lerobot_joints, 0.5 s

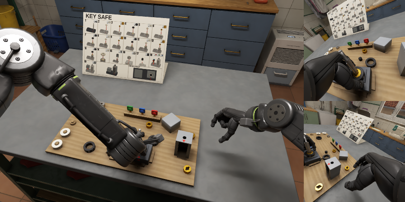R joints 113 71 -122 102 121 -41 -3, 509 -268 141, -17 37 -91, 91 42 0, 30, tips 13 10 105, 13 69 105, 6 36 62, -8 34 56, -18 33 50. L joints 111 -1 -125 113 63 -76 164, 451 -39 67, 18 -23 -96, -80 -60 0, 30, tips 13 -10 104, 13 -68 105, 6 -36 62, -8 -34 53, -18 -32 48. Torso joints 723. Base. Camera 82 -174 638, 70 18 -69, 24 -97 -1
{"right_j1.pos": 112.7, "right_j2.pos": 71.4, "right_j3.pos": -122.1, "right_j4.pos": 102.2, "right_j5.pos": 121.1, "right_j6.pos": -41.0, "right_j7.pos": -2.8, "right_grip.pos": 37, "right_thumb_x.pos": 12.7, "right_thumb_y.pos": 10.0, "right_thumb_z.pos": 104.9, "right_index_x.pos": 13.0, "right_index_y.pos": 68.8, "right_index_z.pos": 105.4, "right_middle_x.pos": 5.6, "right_middle_y.pos": 36.3, "right_middle_z.pos": 62.3, "right_ring_x.pos": -8.0, "right_ring_y.pos": 33.6, "right_ring_z.pos": 55.9, "right_little_x.pos": -18.0, "right_little_y.pos": 32.7, "right_little_z.pos": 50.5, "left_j1.pos": 110.9, "left_j2.pos": -1.3, "left_j3.pos": -125.5, "left_j4.pos": 113.4, "left_j5.pos": 63.2, "left_j6.pos": -76.3, "left_j7.pos": 164.3, "left_grip.pos": 37, "left_thumb_x.pos": 12.8, "left_thumb_y.pos": -10.1, "left_thumb_z.pos": 104.4, "left_index_x.pos": 13.0, "left_index_y.pos": -68.3, "left_index_z.pos": 105.4, "left_middle_x.pos": 5.5, "left_middle_y.pos": -36.3, "left_middle_z.pos": 61.7, "left_ring_x.pos": -8.0, "left_ring_y.pos": -34.4, "left_ring_z.pos": 53.0, "left_little_x.pos": -17.6, "left_little_y.pos": -32.4, "left_little_z.pos": 48.4, "t1.pos": 723.4, "forward.pos": 0.0, "left.pos": 0.0, "turn_left.pos": 0.0}

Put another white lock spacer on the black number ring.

{"right_j1.pos": 112.8, "right_j2.pos": 71.4, "right_j3.pos": -122.1, "right_j4.pos": 102.3, "right_j5.pos": 121.1, "right_j6.pos": -41.0, "right_j7.pos": -2.7, "right_grip.pos": 37, "right_thumb_x.pos": 12.7, "right_thumb_y.pos": 9.7, "right_thumb_z.pos": 104.9, "right_index_x.pos": 13.0, "right_index_y.pos": 69.0, "right_index_z.pos": 105.4, "right_middle_x.pos": 5.6, "right_middle_y.pos": 36.3, "right_middle_z.pos": 62.3, "right_ring_x.pos": -8.0, "right_ring_y.pos": 33.6, "right_ring_z.pos": 56.0, "right_little_x.pos": -17.8, "right_little_y.pos": 33.6, "right_little_z.pos": 50.0, "left_j1.pos": 123.2, "left_j2.pos": 4.4, "left_j3.pos": -121.8, "left_j4.pos": 118.8, "left_j5.pos": 71.5, "left_j6.pos": -72.9, "left_j7.pos": 156.6, "left_grip.pos": 36, "left_thumb_x.pos": 12.8, "left_thumb_y.pos": -10.3, "left_thumb_z.pos": 104.4, "left_index_x.pos": 13.0, "left_index_y.pos": -68.3, "left_index_z.pos": 105.4, "left_middle_x.pos": 5.6, "left_middle_y.pos": -36.5, "left_middle_z.pos": 61.4, "left_ring_x.pos": -8.0, "left_ring_y.pos": -34.4, "left_ring_z.pos": 54.6, "left_little_x.pos": -17.6, "left_little_y.pos": -32.5, "left_little_z.pos": 49.7, "t1.pos": 723.0, "forward.pos": -0.2, "left.pos": 0.1, "turn_left.pos": 0.0}
